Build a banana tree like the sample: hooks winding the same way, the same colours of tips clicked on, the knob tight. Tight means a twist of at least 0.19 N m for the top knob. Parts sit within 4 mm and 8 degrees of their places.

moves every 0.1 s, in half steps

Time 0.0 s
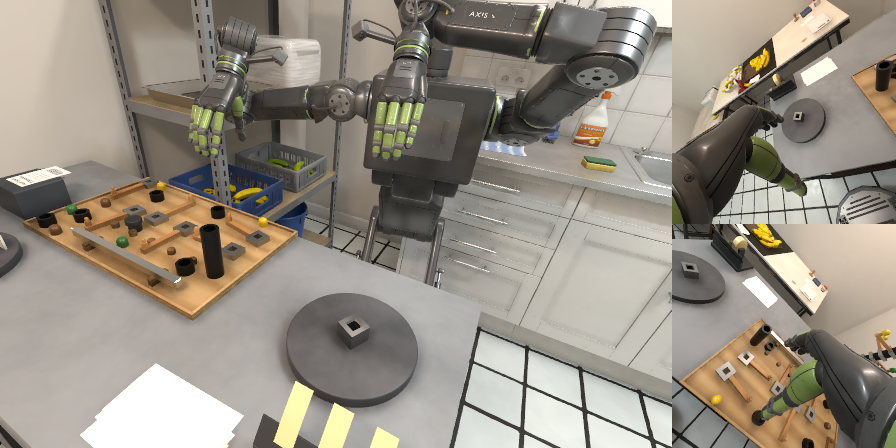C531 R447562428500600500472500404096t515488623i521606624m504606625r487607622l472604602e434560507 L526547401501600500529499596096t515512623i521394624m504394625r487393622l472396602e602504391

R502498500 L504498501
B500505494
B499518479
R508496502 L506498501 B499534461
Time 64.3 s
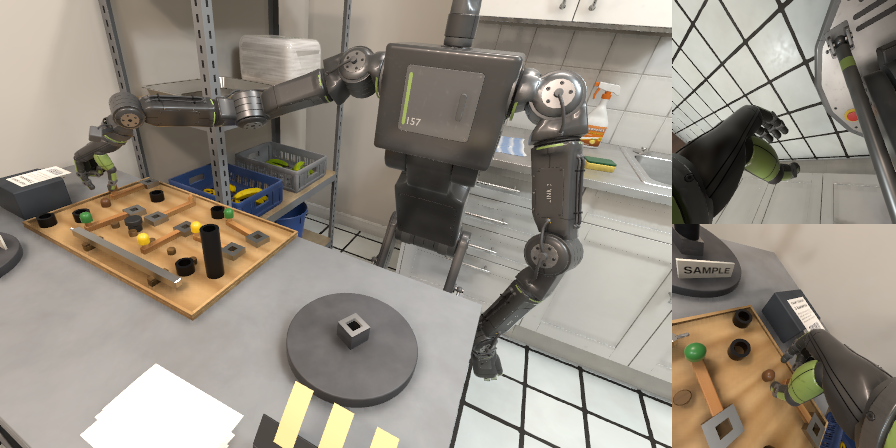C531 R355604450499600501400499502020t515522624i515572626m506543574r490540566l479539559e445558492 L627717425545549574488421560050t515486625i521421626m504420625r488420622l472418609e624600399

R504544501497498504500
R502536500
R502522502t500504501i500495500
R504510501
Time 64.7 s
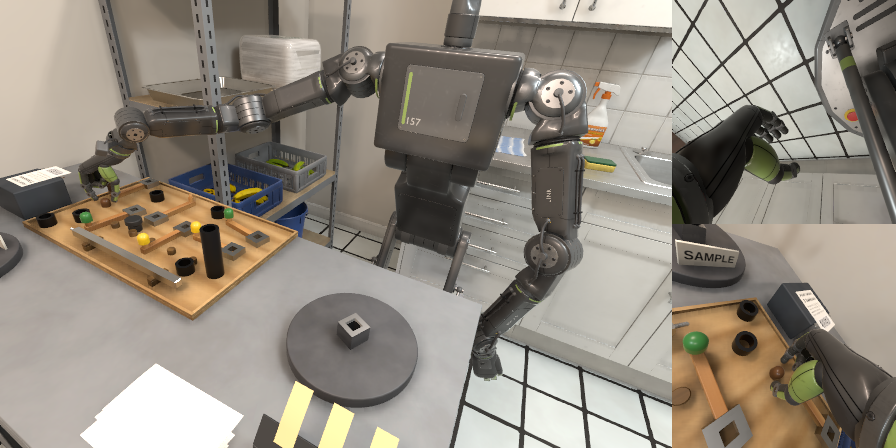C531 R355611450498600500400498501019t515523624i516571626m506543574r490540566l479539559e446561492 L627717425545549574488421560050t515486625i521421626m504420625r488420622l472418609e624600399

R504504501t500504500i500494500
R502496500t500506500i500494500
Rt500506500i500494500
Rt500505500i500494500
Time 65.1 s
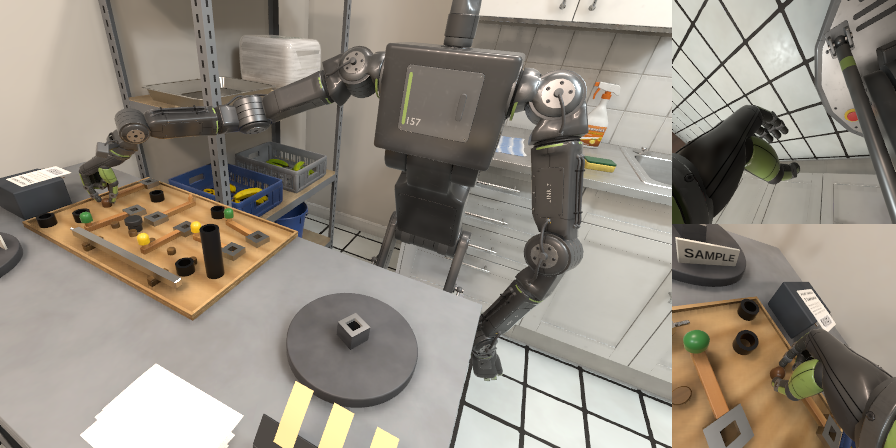C531 R355612450498600500400498501008t515530625i516563626m506544574r490540566l479539559e446562492 L627717425545549574488421560050t515486625i521421626m504420625r488420622l472418609e624600399

Rt500505500i500494500
R502498500t500507498i501493498
Rt502521493i504480492m500500498r500501498l500500498
R504498501t504533485i506468484m500500497r500500497
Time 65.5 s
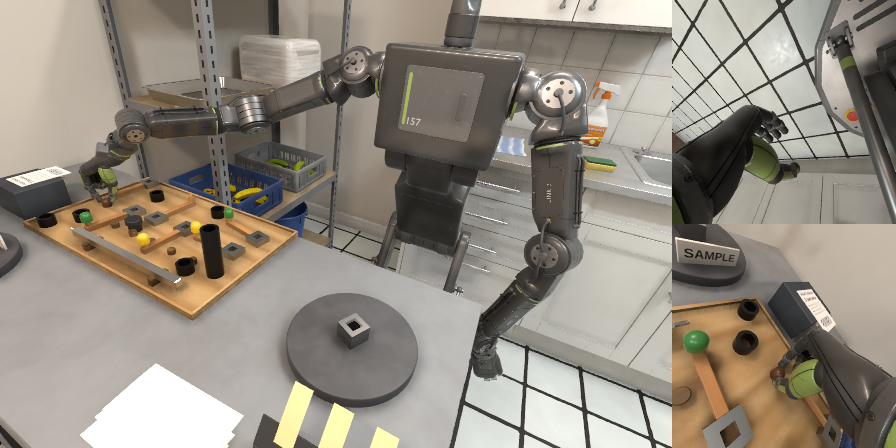C531 R355612450498600500400498501005t515532625i517560626m506544574r490540565l479539559e446562492 L627717425545549574488421560050t515486625i521421626m504420625r488420622l472418609e624600399

Rt504536482i506465481m500500497l500500497
Rt505536482i506464480m500500497r500500497
Rt504525490i504474489
Rt502508497i502491497m500500501r500500501l500500501
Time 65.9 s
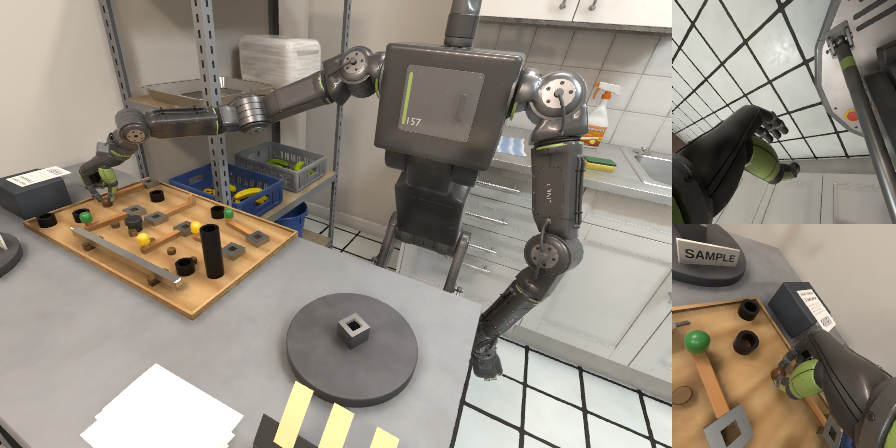C531 R355612450498600500400498501003t514534624i516560625m506544570r491540562l479539556e446562492 L627717425545549574488421560050t515486625i521421626m504420625r488420622l472418609e624600399

R502496502t501499500i502501500
Rt501497500i501503500
R502498500t500496500i500505500
Rt500489500i499511500m500500501r500500501l500500501
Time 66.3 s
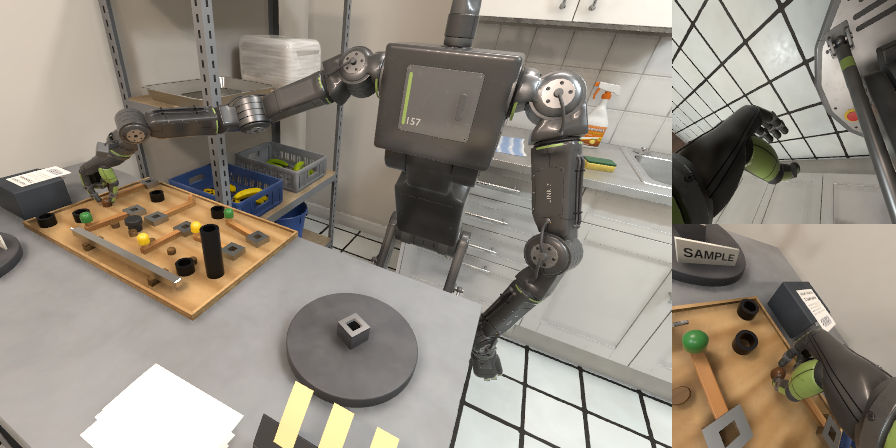C531 R355612450498600500400498501010t515529624i517564626m506544572r491540564l479539557e446562492 L627717425545549574488421560050t515486625i521421626m504420625r488420622l472418609e624600399

R504494499t500491500i498509500m500500502r500500502l500500502
R504482501t500495500
R504470503500502500500i499501500
R504460501m500500501
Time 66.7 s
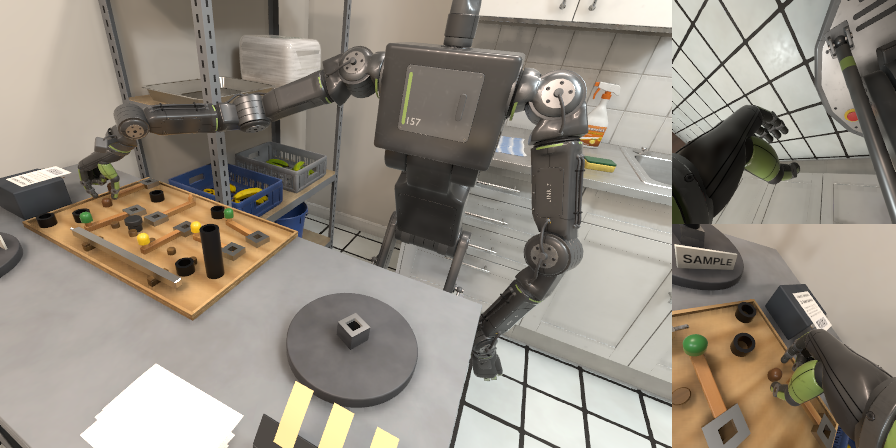C531 R355609451498600500400498502021t515522624i515572626m506544573r491540565l478539559e446561493 L627717425545549574488421560050t515486625i521421626m504420625r488420622l472418609e624600399

R502454498
R502454500
R504462501
R504478501
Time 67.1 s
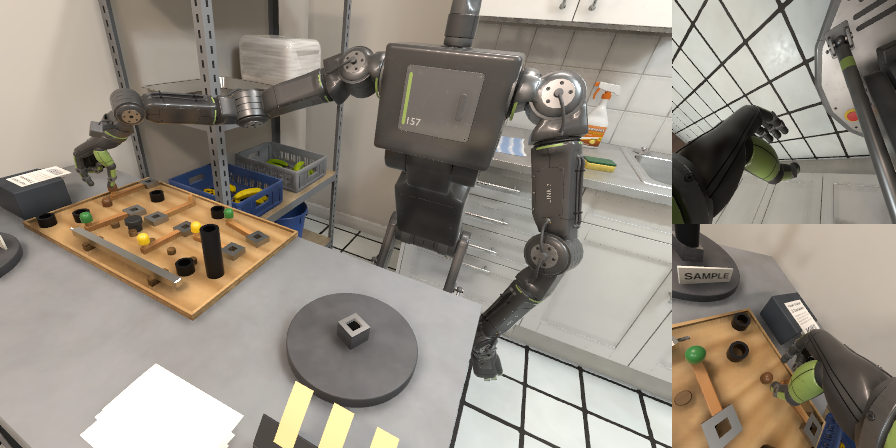C531 R356600450498600500400498502020t515522624i515572626m506544574r491540565l478539559e445558494 L627717425545549574488421560050t515486625i521421626m504420625r488420622l472418609e624600399

hold
R502496500
hold
hold
R504506501
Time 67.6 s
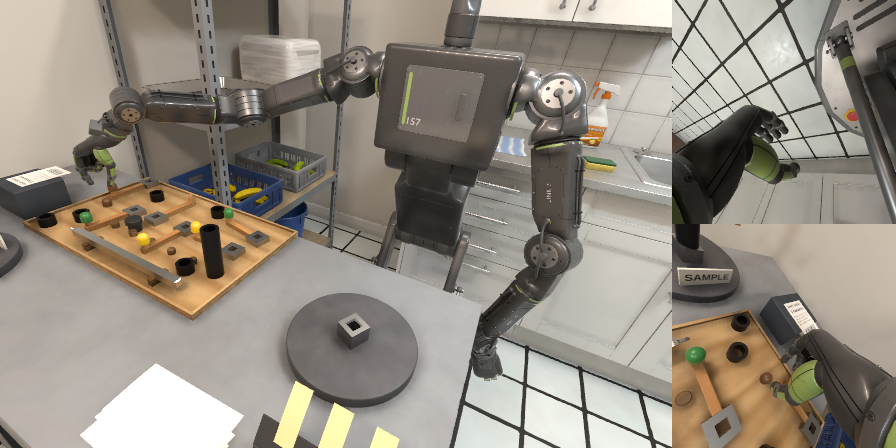C531 R355600450498600500400498502020t515522624i515572626m506544574r491540565l478539559e445558494 L627717425545549574488421560050t515486625i521421626m504420625r488420622l472418609e624600399

R504514503
R503528505
R503538505
R504542503
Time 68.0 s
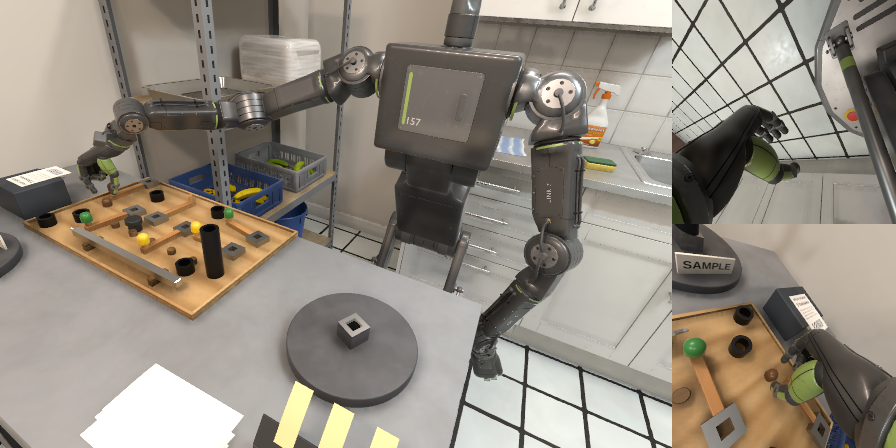C531 R356607451498600500400498502020t515522624i515572626m506544574r491540565l478539559e445560494 L627717425545550574488421560050t515486625i521421626m504420625r488420622l472418609e624600399

R504536503
R502524500
R502514500t501505500i500494499
hold
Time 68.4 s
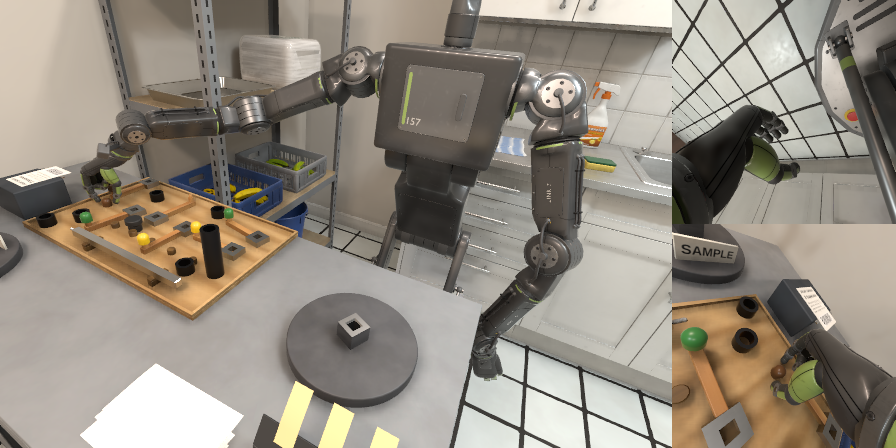C531 R356613451498600500400498502016t515525624i515569625m506544574r491540565l478539559e446562492 L627717425545549574488421560050t515486625i521421626m504420625r488420622l472418609e624600399

R504500503t500504500i500494500
Rt500504500i500496500
R502494500i500496500
R502494500t500504500i500495500
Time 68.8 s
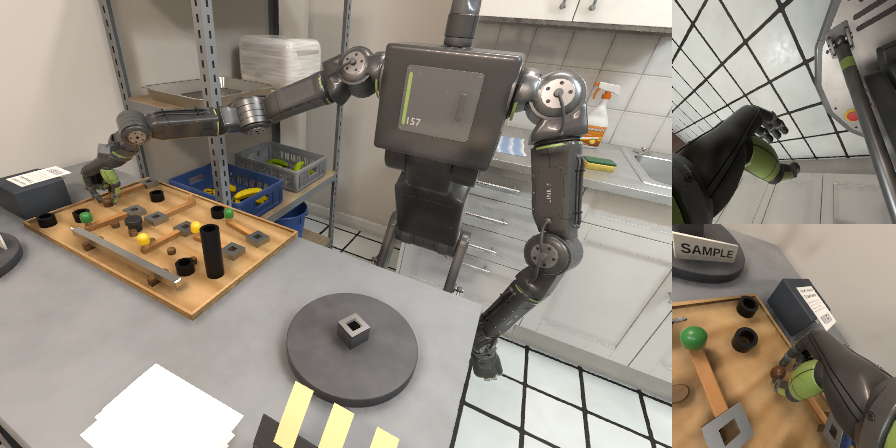C531 R356613451498600500400498502010t515529624i515564625m506544574r491540565l478539559e446562492 L627717425545549574488421560050t515486625i521421626m504420625r488420622l472418609e624600399

Rt500504500
R502498500t500505499i500495499
Rt501519494i503481493m500500498r499501498l501500498
Rt503532486i506470485m500500497r500500497
Rt504535483i507467482m500500497r500500497l501500497
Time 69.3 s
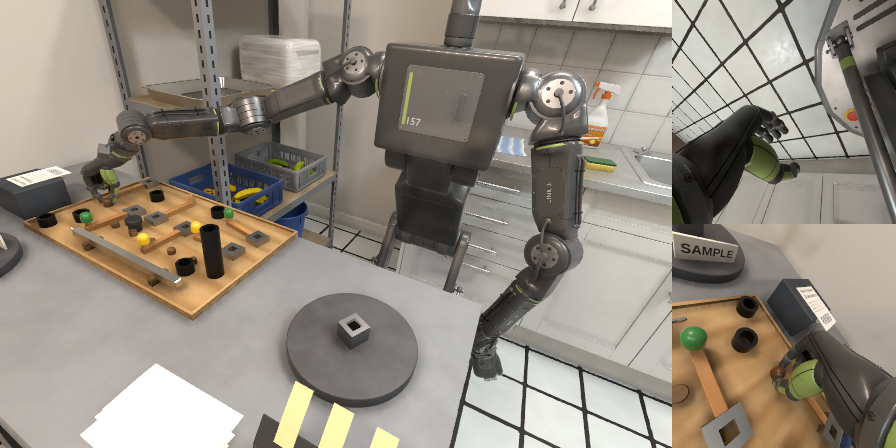C531 R356613451498600500400498502006t515531624i515561625m506544572r490540564l479539558e446562492 L627717425545550574488421560050t515486625i521421626m504420625r488420622l472418609e624600399

Rt505536483i507466482m500500497r500500497
R504492501m500500497r500500497l500500498
R504482501m500500497r500500497l500500498
R506466501m500500497r500500497l500500498e495486513
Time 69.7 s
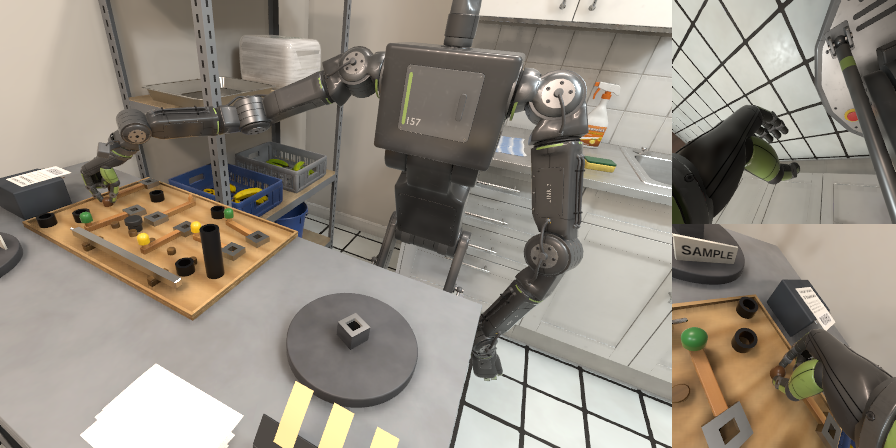C531 R356612451498600500400498502005t515532624i516560625m506544569r490540561l479539555e446562493 L627717425545549574488421560050t515486625i521421626m504420625r488420622l472418609e624600399

R514454503502504500500e496480522
R532450505500508500500m500500497r500501498l500501498
R553454509500514500500
R577466514500520500500m500500497r499501498l500501498
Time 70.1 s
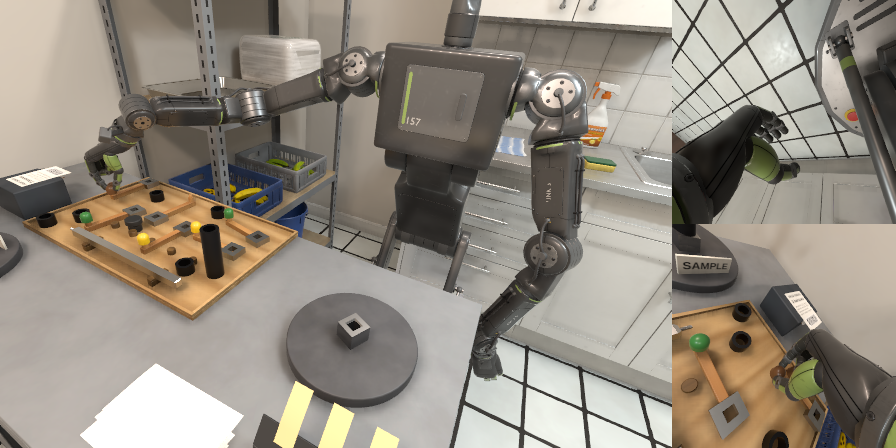C531 R360603452498600500400498506005t515532624i516560625m507544566r491541558l479540553e446558501 L627717425545549574488421560050t515486625i521421626m504420625r488420622l472418609e624600399

R596480518500526500500
R608492520500530500500
R612496519500530500500m500501499r500502499l500501499
R612498519498530498500
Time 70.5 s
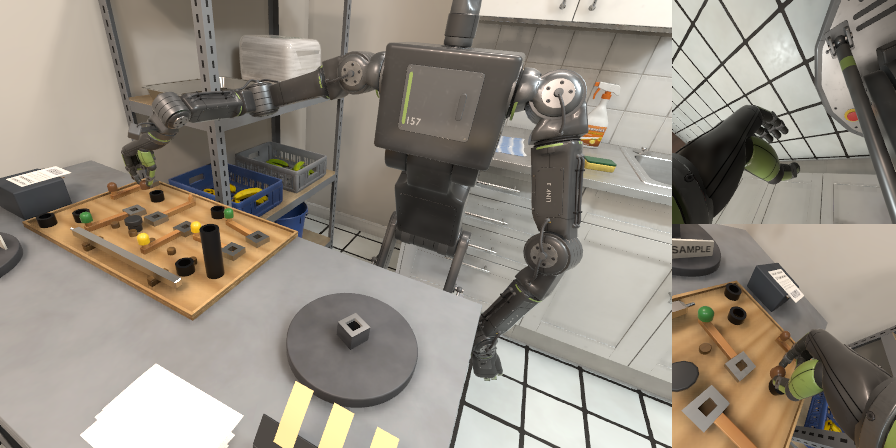C531 R384600456497600501404496528005t515532624i516560625m507544564r490541556l478541551e450555515 L627717425545550574488421560050t515486625i521421626m504420625r488420622l472418609e624600399

R612500519498532498500
R600500519500528498500
R585498515500524498500
R563498511500518498500e509512508
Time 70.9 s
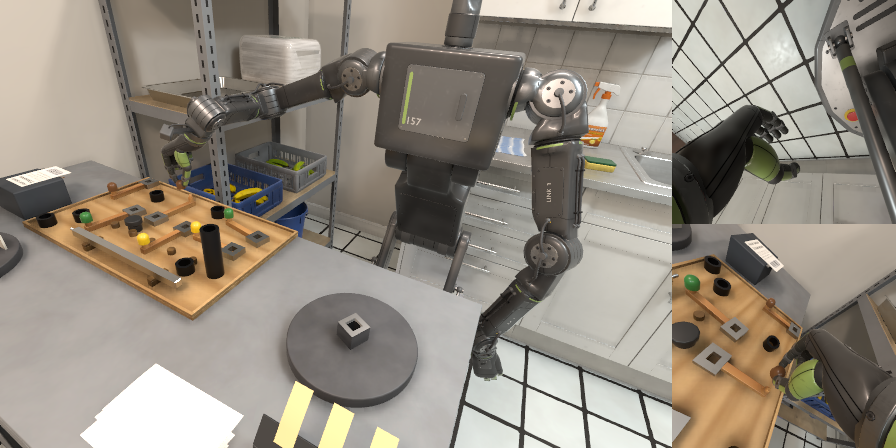C531 R403600460497600501411497545006t515532624i516560625m507545563r490543556l478542551e454559520 L627717425545550574488421560050t515486625i521421626m504420625r488420622l472418609e624600399

R541500508500512498500
R520498504
R508498502
hold
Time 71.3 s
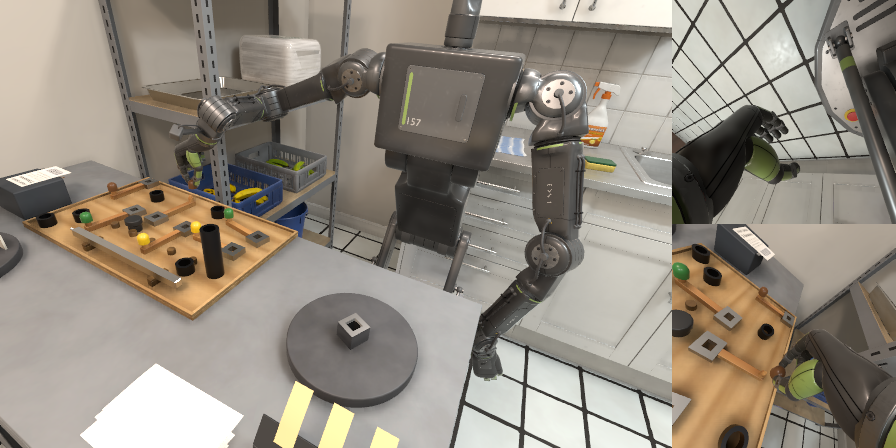C531 R410600461498600501414498552006t515532624i516560625m507545563r490543556l478542551e455560521 L627717425545550574488421560050t515486625i521421626m504420625r488420622l472418609e624600398

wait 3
R500498498
hold
hold
R502498498
hold
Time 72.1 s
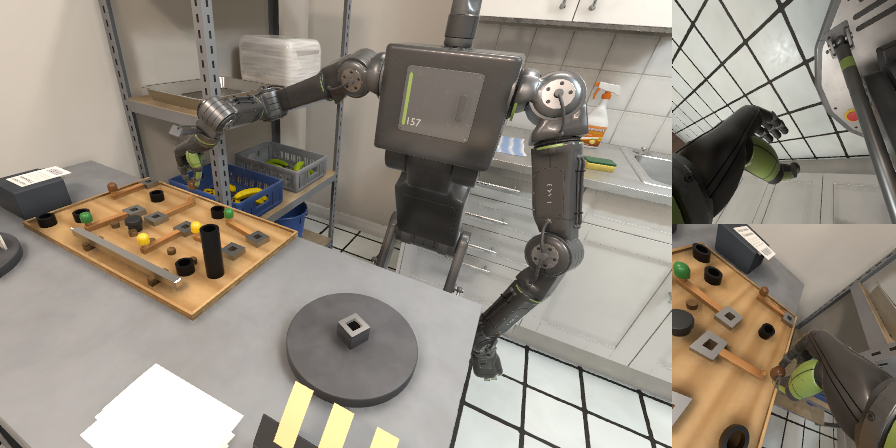C531 R410601461498600501414498552006t515532624i516560625m507545563r490543556l478542551e455560520 L627717425545550574488421560050t515486625i521421626m504420625r488420622l472418609e624600398

hold
R499502496
R498506491
R497508487
R497510487
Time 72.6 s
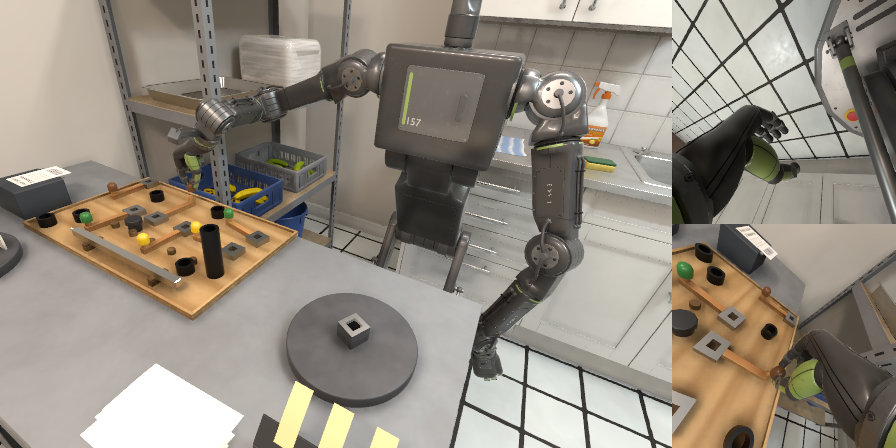C531 R409602459498600501414498552006t515532624i516560625m507545563r490543556l478542551e454561519 L627717425545550574488421560050t515486625i521421626m504420625r488420622l472418609e624600398

R498506491
R499502496
R500500498
hold
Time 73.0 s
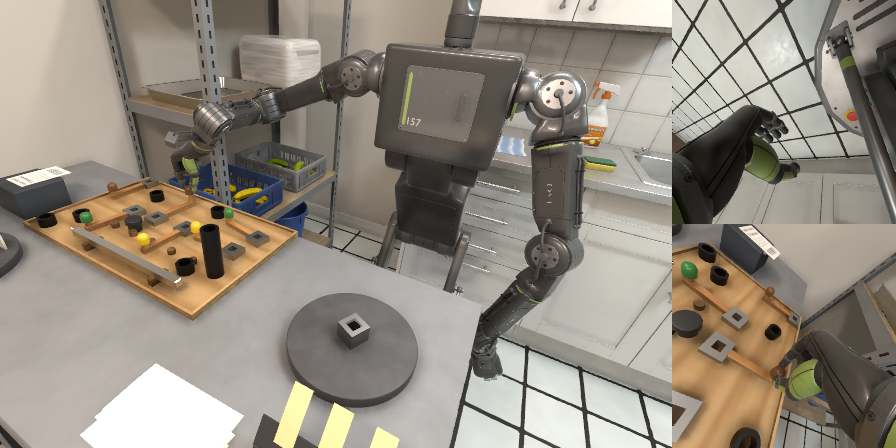C531 R409603458498600501414498552006t515532624i516560625m507545563r490543556l478542551e454561518 L627717425545550574488421560050t515486625i521421626m504420625r488420622l472418609e624600398

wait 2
R504500501
R504504503500500502500
R502508502
R502512500
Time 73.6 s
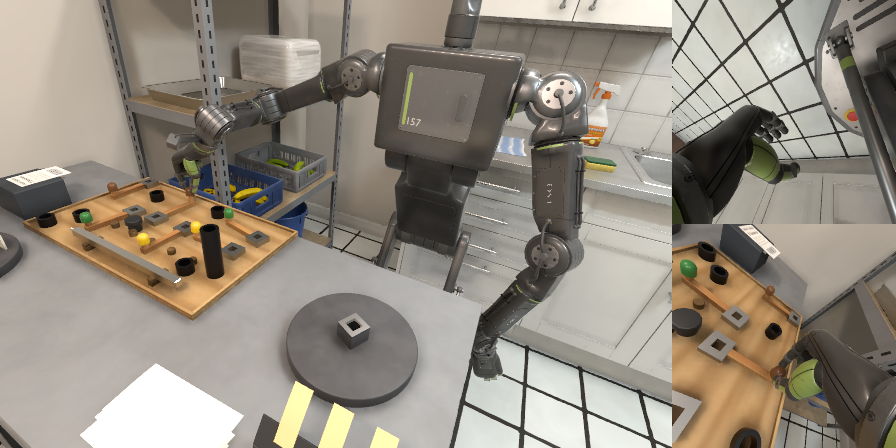C531 R409605458497600501414497552006t515532624i516560625m507545563r490543556l478542551e454562518 L627717425545550574488421560050t515486625i521421626m504420625r488420622l472418609e624600398

R502516500
R502522500
R502528500
R502534500
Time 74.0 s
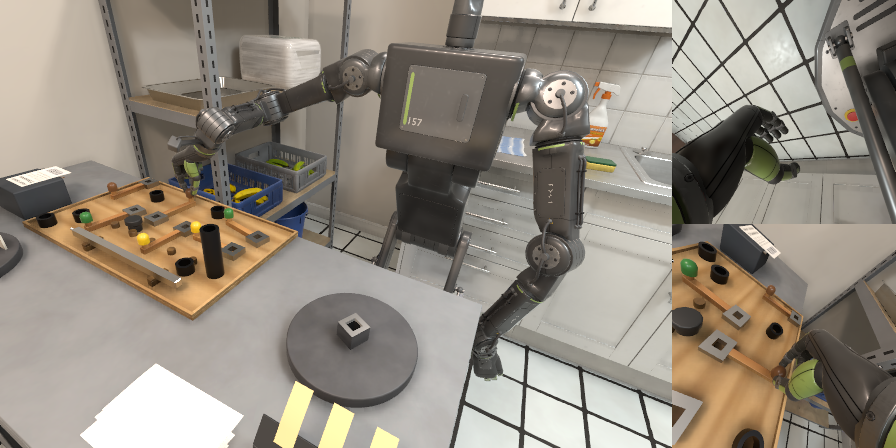C531 R409606458496600501414496552006t515532624i516561625m507545563r490543556l478542551e454563518 L628718425545550574488421560050t515486625i521421626m504420625r488420622l472418609e624600398

R502538502
R502540502
hold
hold
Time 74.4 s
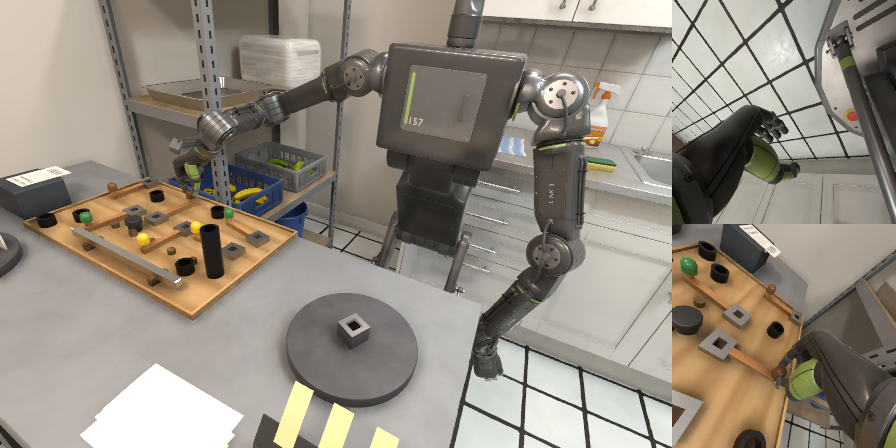C531 R409607458495600500415496552006t514532624i515561625m507545563r490543556l478542551e455564518 L628718425545550574488421560050t515486625i521421626m504420625r488420622l472418609e624600398

hold
R502524502t502519494i503481493
R502514500t501500500i500499500
R502506500t500498500i500502500
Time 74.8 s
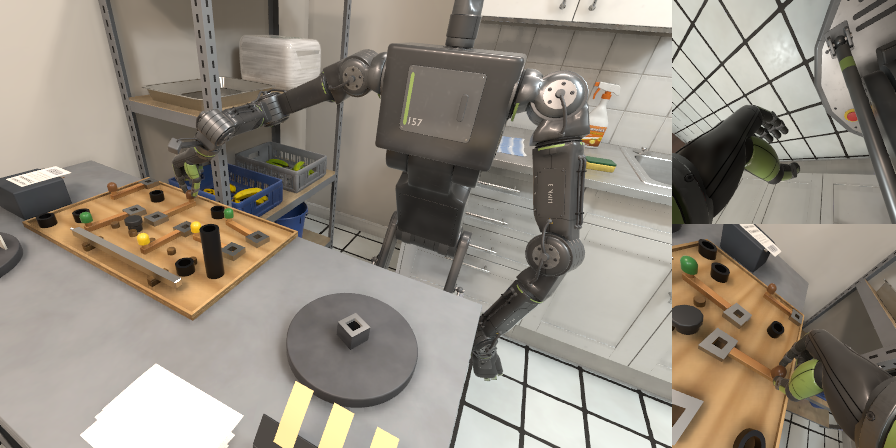C531 R409607458496600501414497552007t514532624i515562625m507545563r490543556l478542551e455563518 L627718425545550574488421560050t515486625i521421626m504420625r488420622l472418609e624600398

R502500500t500496500i500504500
R502498500t500489500i500510500m500500502r500499502l500499501
R502492500t501489500i500511500m500501504r500497503l501497503
R502484500t501493500i500506500m500498508r500498506l500499504e496488501
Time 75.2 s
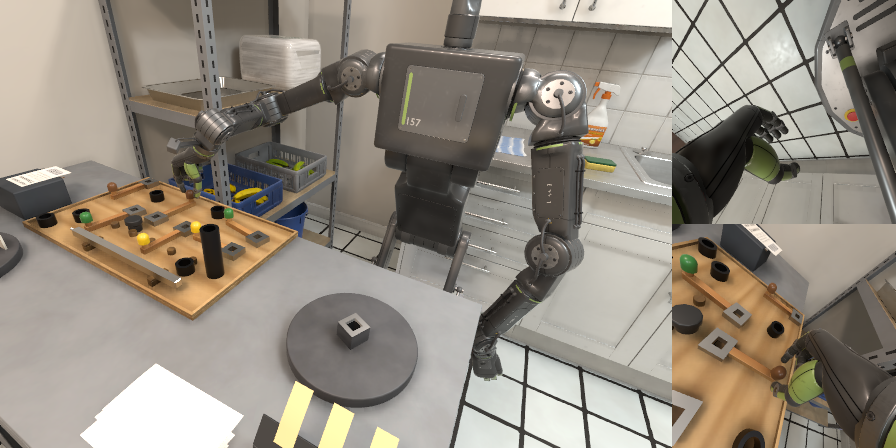C531 R409606458498600501414497552024t515521624i515573625m507545566r490541558l478540553e455563518 L627717425545550574488421560050t515486625i521421626m504420625r488420622l472418609e624600398

R504476501t501499500i500501500m500498508r500499504l501499503
R504468499i500498500r500500503l500501504
R502464498m500500503r500500502l501499504
R502466498r500500502l501499504e490480500
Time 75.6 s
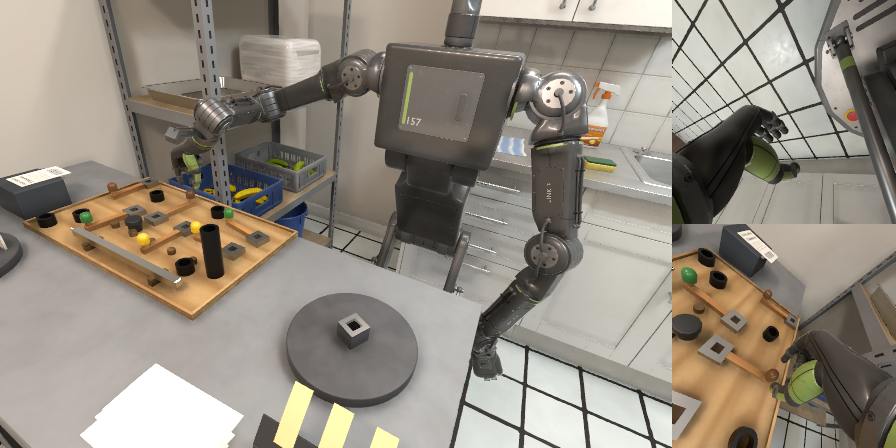C531 R409600458497600501414497552022t515521624i515572625m507543573r490540563l479539558e453560518 L627717425545550574488421560050t515486625i521421626m504420625r488420622l472418609e624600399

R502472498r500500502e489476502
R502484500r500500502l500500501e494484501
Rr500500502
hold
Rr500500501
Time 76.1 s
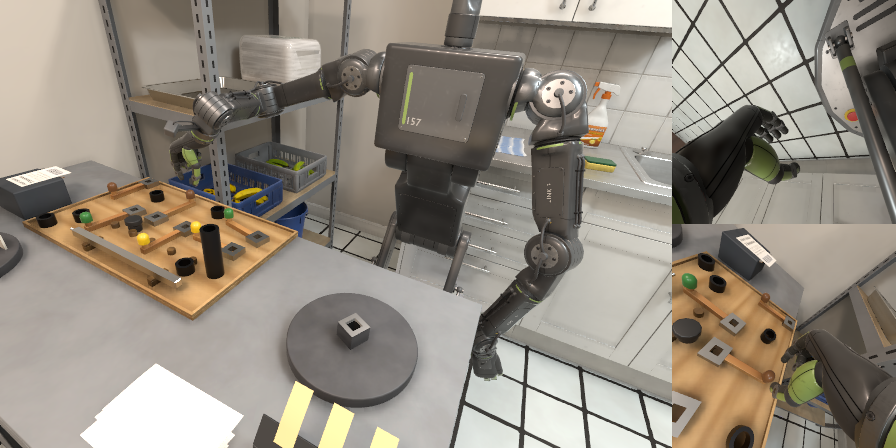C531 R409598458498600501414497552022t515521624i515572625m507543574r490540566l479539559e452557518 L627717425545550574488421560050t515486625i521421626m504420625r488420622l472418609e624600399

hold
Rt500497501i500505501m499500505
Rt500487502i502515502m499503521
Rt500476501i505526501m498523542
Rt500472498i506523499m499555544
